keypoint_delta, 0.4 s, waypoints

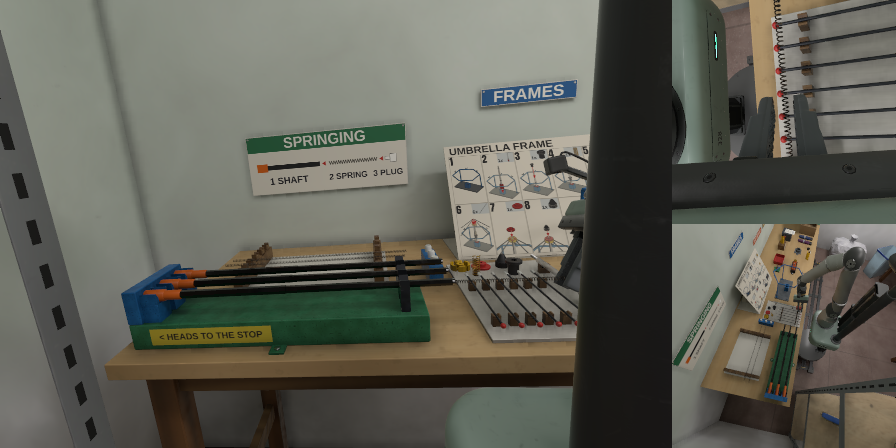R 315 217 467, -51 84 -16, 9 24 97, 15. Camera 289, -2 22 98, 100 9 0

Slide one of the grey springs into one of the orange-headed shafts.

R504499499503502502503502502
